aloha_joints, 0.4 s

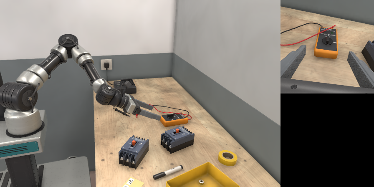R joints -53 63 -71 131 -27 -60 -112, 621 -38 77, 88 -1 -47, 0 -100 0, 100. Torso joints 196. Camera 258 -973 617, 27 88 -40, 96 -29 0
[-0.917, 1.106, -1.240, 2.278, -0.470, -1.052, -1.947, 0.78, 0.196]

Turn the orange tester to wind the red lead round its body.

[-0.886, 1.145, -1.204, 2.228, -0.436, -1.042, -1.942, 0.78, 0.196]
